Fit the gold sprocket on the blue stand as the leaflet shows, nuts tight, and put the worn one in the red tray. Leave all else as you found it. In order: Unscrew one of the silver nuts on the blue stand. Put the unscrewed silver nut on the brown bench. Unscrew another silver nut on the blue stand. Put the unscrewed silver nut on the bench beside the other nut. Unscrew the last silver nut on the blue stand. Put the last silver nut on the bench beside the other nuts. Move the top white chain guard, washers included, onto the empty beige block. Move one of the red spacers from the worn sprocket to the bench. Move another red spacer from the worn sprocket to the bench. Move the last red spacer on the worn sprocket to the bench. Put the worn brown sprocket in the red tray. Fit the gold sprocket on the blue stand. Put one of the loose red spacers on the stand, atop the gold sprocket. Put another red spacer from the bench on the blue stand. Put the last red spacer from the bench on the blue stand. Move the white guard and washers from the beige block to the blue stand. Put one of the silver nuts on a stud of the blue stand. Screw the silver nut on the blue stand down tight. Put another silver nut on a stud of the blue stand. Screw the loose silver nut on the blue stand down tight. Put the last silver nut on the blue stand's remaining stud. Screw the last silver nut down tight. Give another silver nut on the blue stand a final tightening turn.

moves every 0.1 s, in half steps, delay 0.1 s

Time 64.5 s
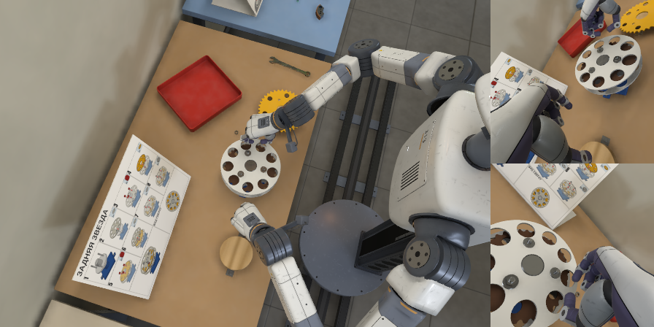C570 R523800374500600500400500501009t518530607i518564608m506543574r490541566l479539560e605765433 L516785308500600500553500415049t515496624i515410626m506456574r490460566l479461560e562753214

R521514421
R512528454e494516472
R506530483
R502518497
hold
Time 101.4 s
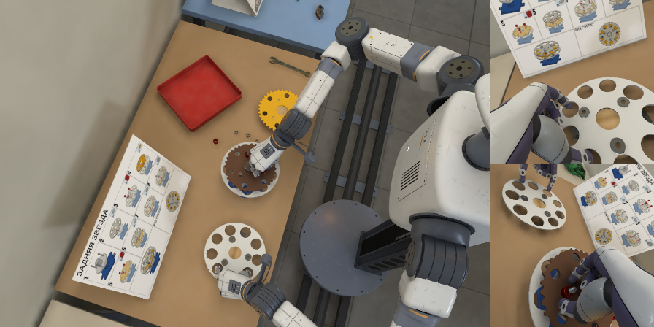C570 R527809356499600500418500442012t515527625i515567626m506543574r490540566l479539560e592747439 L503821278505594533599500486049t515497625i515410626m506457574r490460566l478461560e588759206

Rt500505500i500500499
Rt500503499i500497499
Rt501505498i501494498m500500497r500500498l500501498
Ri501494499r500500497l501500497
Rm500500497r500500497l501500497
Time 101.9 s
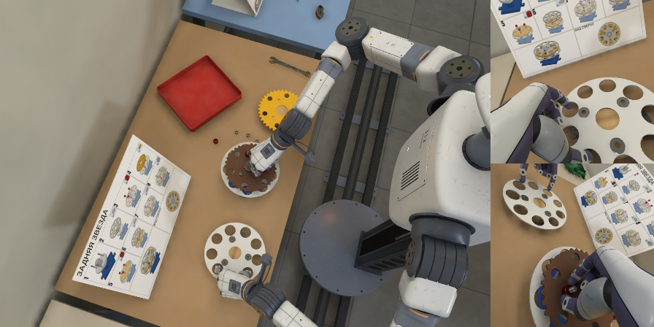C570 R528809356500600501418500442005t515532624i516561624m507543573r490540565l479539558e592747439 L503821278505594533599500486049t515497625i515410626m506457574r490460566l478461560e588759206

Rt500504499m500500497r500500497l501500498
R500490500m500500497r500500497l500500498
R500478500m500500497l500501498
R497470501m500500497r500501498
R500470500m500501498l500501499
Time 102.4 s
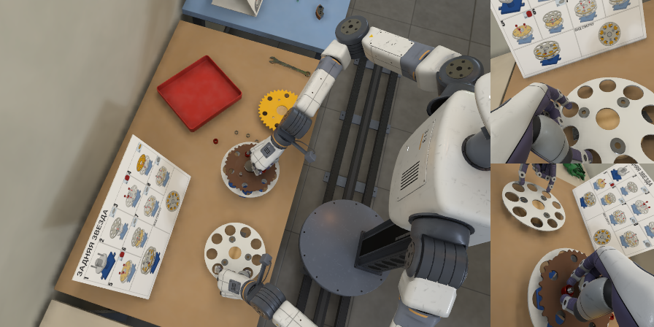C570 R527806356500600501418500442005t515532624i516561625m507544568r491540561l479540555e592746439 L503821278505594533599500486049t515497625i515410626m506457574r490460566l478461560e588759206

R500470500
R500474500r499501499
R498484499
Rt500504499
Rr500501499
